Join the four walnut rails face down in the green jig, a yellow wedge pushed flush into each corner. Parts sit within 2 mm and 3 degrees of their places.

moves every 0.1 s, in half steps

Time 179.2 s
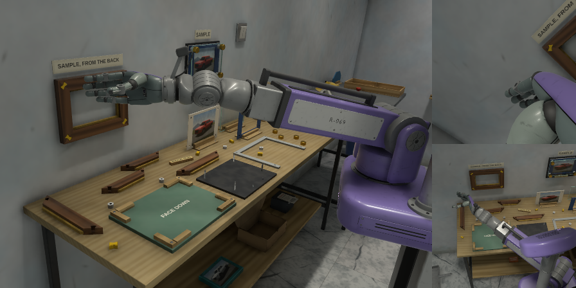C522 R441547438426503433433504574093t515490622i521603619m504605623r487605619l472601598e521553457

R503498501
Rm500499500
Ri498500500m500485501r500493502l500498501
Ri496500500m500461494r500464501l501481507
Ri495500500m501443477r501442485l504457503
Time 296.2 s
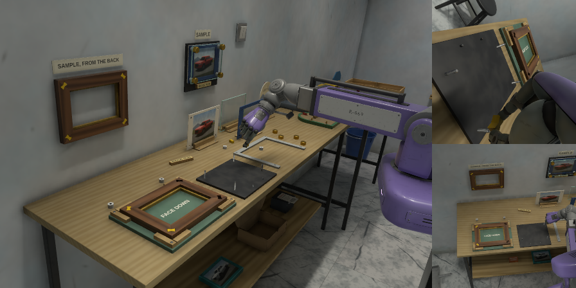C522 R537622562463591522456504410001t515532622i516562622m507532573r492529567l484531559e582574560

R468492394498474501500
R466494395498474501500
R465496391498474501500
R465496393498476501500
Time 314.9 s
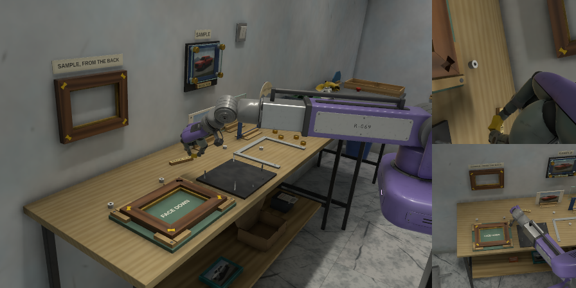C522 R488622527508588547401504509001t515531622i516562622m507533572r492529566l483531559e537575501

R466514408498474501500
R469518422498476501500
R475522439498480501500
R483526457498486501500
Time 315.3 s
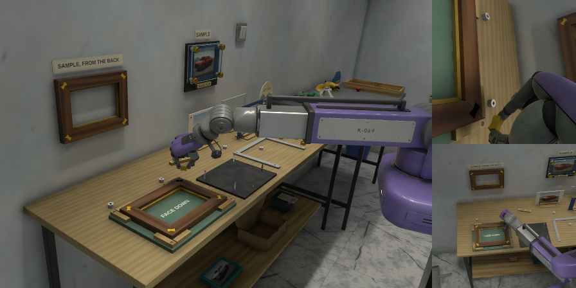C522 R481626510500588548400504493001t515531622i516562622m507533572r492529566l483531559e534578491

R491524475
R498520490
R501512497500498500500
hold
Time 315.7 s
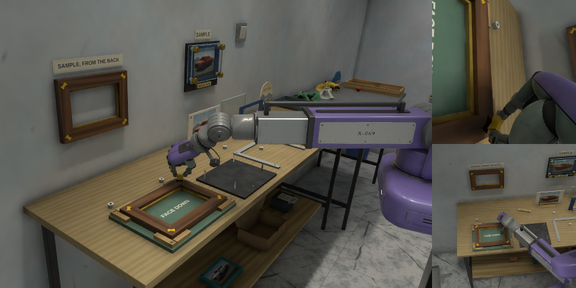C522 R479630506499588547401504490001t515531622i516562622m507533572r492529566l483531559e533582489

hold
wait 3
R502498504
hold
hold
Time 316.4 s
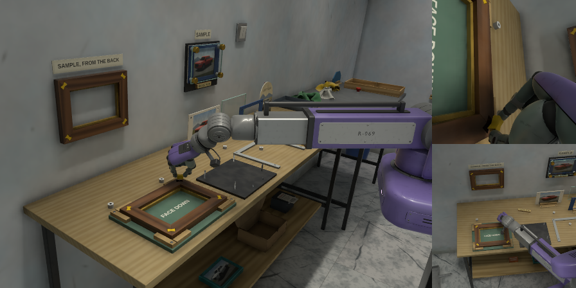C522 R479631507498588548401504489001t515531622i516562622m507533572r492529566l483531559e533582489

hold
R503500501
R502502504500498500500
R502504504500496500500
R502504504
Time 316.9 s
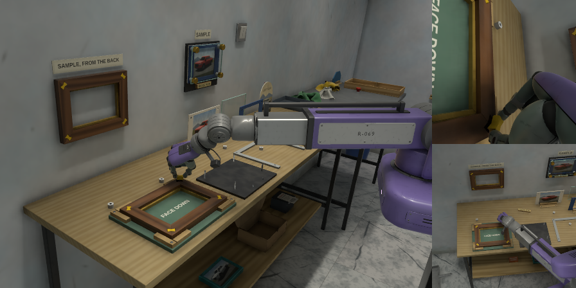C522 R479632507498588548401504488001t515531622i516562622m507533572r492529566l483531559e533583490

R501506502498498501500
R501504502
R501504502
R503502501
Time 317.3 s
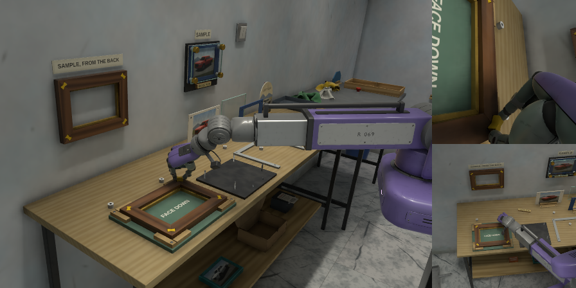C522 R479633507497588547401504487001t515531622i516562622m507533572r492529566l483531559e533584490

R503502501
R503502501
R501504502
R503504503
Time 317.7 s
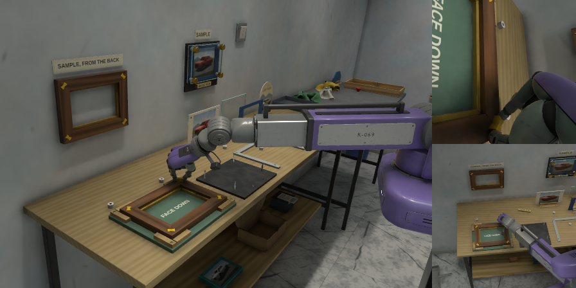C522 R479634507497588547401504487001t515531622i516562622m507533572r492529566l483531559e533584490

R503498501
hold
hold
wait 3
Rt501506499i501495499m500500501
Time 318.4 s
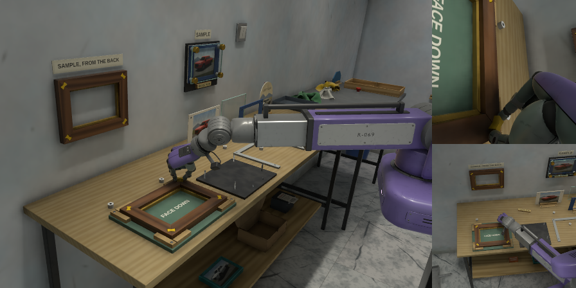C522 R479634507497588547401504487001t515531622i516562622m507533572r492529566l483531559e533584490

R502496504r499501499l500500502
R502494504m500500502
R501494502500502500500t501506498
R501494502500504500500
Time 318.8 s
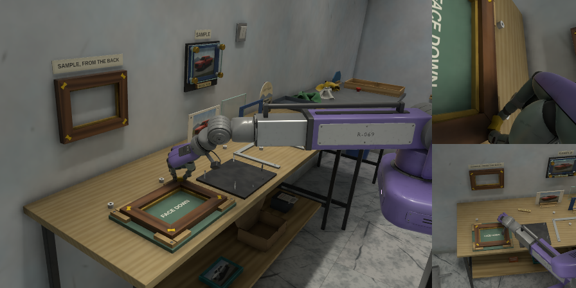C522 R479633507498588547401504487002t515531622i516562622m507533574r492530567l483531559e533584490

R501498502
R501500502
R501502502
R501502502t500507498i500494499m500500499
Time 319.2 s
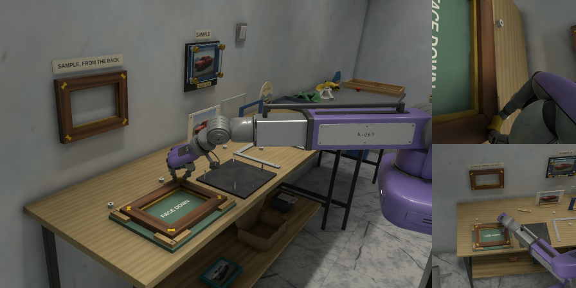C522 R479634507498588547401504488002t515531622i516562622m507533574r492530567l483531559e532584490

R501504502r500500498
R503504501t501507498l501500500
R503498501i501494499
hold
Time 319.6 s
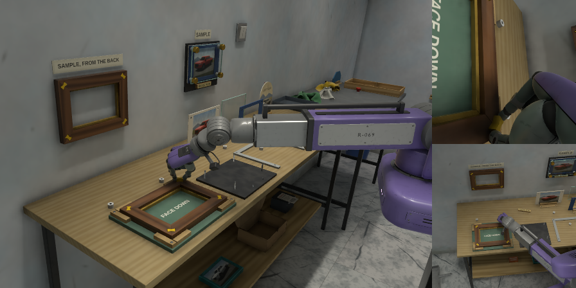C522 R479634507498588547401504488001t515531622i516562622m507533574r492530567l483530559e532584490

R502498504
hold
hold
hold
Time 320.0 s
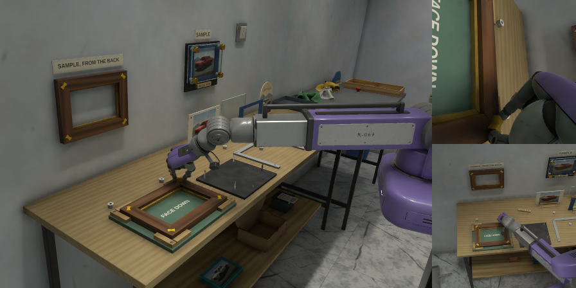C522 R479634507498588547401504488001t515531622i516562622m507533574r492529566l483530559e532584490

Rt500505499i500496499
Rt500501500i500499500r500500499
Rt500499500i500501500r500500501l500500501
Rr499500500l499500500
